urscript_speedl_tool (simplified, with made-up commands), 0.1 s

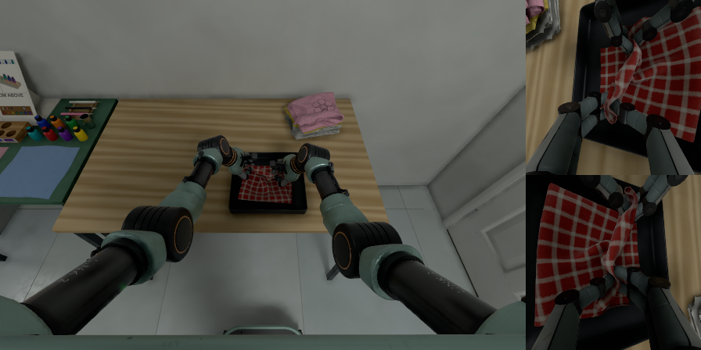R 52 745 531, -39 85 35, 0 -38 93, 0, tips 0 -6 143, 12 8 145, -12 7 145. L -47 732 551, 39 85 35, 0 38 -92, 0, tips 0 3 142, 12 -5 145, -12 -6 144. Base. Head 0 54. Camera 1592, 0 81 58, 100 0 0

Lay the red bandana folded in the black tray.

right: speedl(in_tool([-0.003, 0.018, 0.010, -0.12, 0.00, -0.05]), a=5)
right: rq_move(255)
right: set_thumb([0.000, 0.000, 0.000])
right: set_index([0.000, 0.000, 0.000])
right: set_middle([0.000, 0.000, 0.000])
left: speedl(in_tool([-0.013, -0.017, 0.021, 0.10, -0.01, -0.01]), a=5)
left: rq_move(255)
left: set_thumb([0.000, 0.000, 0.000])
left: set_index([0.000, 0.000, 0.000])
left: set_middle([0.000, 0.000, 0.000])
set_base([0.000, 0.000, 0.00])
set_head([0.00, 0.00])
